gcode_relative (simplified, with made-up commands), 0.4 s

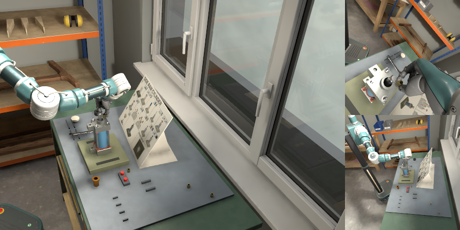R 342 -517 1008, 0 0 -100, 32 95 0, 0, tips 8 36 125, 23 54 125, 7 45 70, -10 41 63, -21 40 56. Base. Camera -778 -1297 1920, 77 30 -56, 40 -91 6

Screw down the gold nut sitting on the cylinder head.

M100 (thumb) 2.2 1.5 -0.9
M100 (index) -1.7 0.2 -0.5
